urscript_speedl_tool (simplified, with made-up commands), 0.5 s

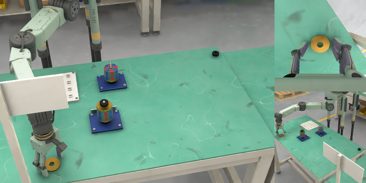R -304 1069 833, 0 100 0, -55 0 -84, 76. Base. Camera 1088, 0 67 75, 100 0 0

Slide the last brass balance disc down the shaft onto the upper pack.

speedl(in_tool([0.000, 0.000, 0.000, 0.00, 0.00, 0.00]), a=5)
rq_move(152)
set_base([0.000, 0.000, 0.000])
